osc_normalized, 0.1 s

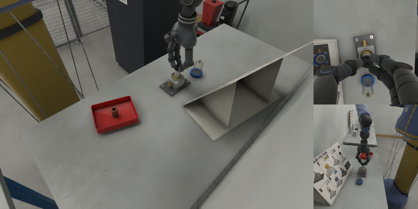R 664 194 122, 0 0 -100, -85 52 0, 14, tips 0 -18 176, 15 17 179, -15 18 178. Camera 854 -369 590, -28 56 -78, 87 49 4

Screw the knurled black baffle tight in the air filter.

[-0.001, -0.004, 0.000, -0.002, 0.001, -0.300, 1.00, 0.000, 0.000, 0.000, 0.000, 0.000, 0.000, 0.000, 0.000, 0.000]
